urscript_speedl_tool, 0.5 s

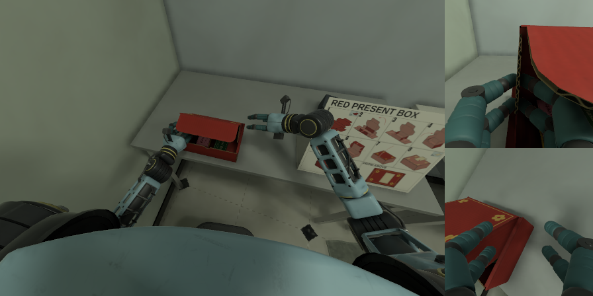R 142 450 397, -50 65 57, 86 45 25, 64, tips 19 -40 131, 19 40 131, -19 40 131, -19 -40 131. L -158 476 411, 25 9 97, 97 -2 -25, 0, tips 19 6 129, 19 -7 130, -19 -9 130, -19 4 130. Base. Head 8 58. Camera 1372, 0 85 53, 100 0 0

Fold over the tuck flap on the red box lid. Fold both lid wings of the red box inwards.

speedl(in_tool([0.060, -0.016, 0.068, 0.57, -0.25, 0.08]), a=5) # right
rq_move(96) # right
set_thumb([0.000, -0.003, 0.000]) # right
set_index([0.000, 0.003, 0.000]) # right
set_middle([0.000, 0.003, 0.000]) # right
set_ring([0.000, -0.003, 0.000]) # right
speedl(in_tool([0.000, 0.000, 0.000, 0.00, 0.00, 0.00]), a=5) # left
rq_move(255) # left
set_thumb([0.000, 0.000, 0.000]) # left
set_index([0.000, 0.000, 0.000]) # left
set_middle([0.000, 0.000, 0.000]) # left
set_ring([0.000, 0.000, 0.000]) # left
set_base([0.000, 0.000, 0.000])
set_head([0.00, 0.00])
